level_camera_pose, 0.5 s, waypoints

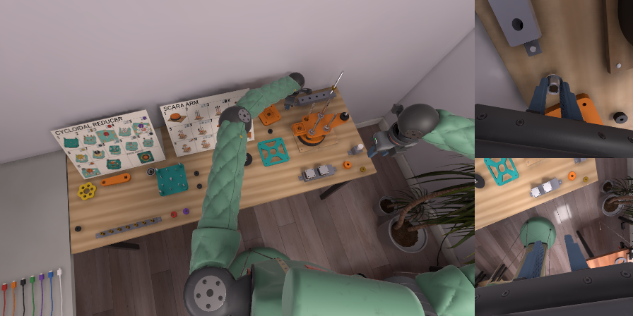R 449 808 321, 0 100 -1, 99 0 13, 35. L 275 1287 793, 0 100 0, -26 0 -96, 20. Base. Camera 1329, 0 94 35, 100 0 0
R612702330500600499599500513035 L569822448500600500474500404020 B500500500

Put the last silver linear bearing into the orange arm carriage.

L569817448500600500474500404000
